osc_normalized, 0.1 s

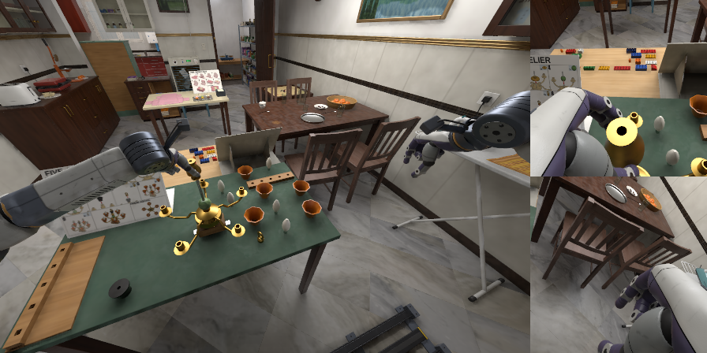R 541 -418 1178, 9 -2 -100, 98 -17 9, 26, tips 15 18 124, 15 76 125, 7 43 74, -10 40 66, -21 39 59. L 607 244 1116, 35 -36 -86, -72 -69 0, 41, tips 14 -18 124, 23 -74 126, 6 -74 125, -10 -43 56, -22 -42 51. Base. Head 0 40. Camera 135 0 1478, 77 0 -64, 0 -100 0

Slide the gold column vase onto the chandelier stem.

[0.000, 0.000, 0.000, 0.000, 0.000, 0.000, 0.44, 0.000, 0.000, 0.000, 0.000, 0.000, 0.000, 0.000, 0.000, 0.000, 0.000, 0.000, 0.000, 0.000, 0.000, 0.000, 0.000, 0.000, -0.055, 0.000, 0.000, 0.000, 0.45, 0.000, 0.000, 0.000, 0.000, 0.000, 0.000, 0.000, 0.000, 0.000, 0.000, 0.000, 0.000, 0.000, 0.000, 0.000, 0.000, 0.000, 0.000, 0.000, 0.000]
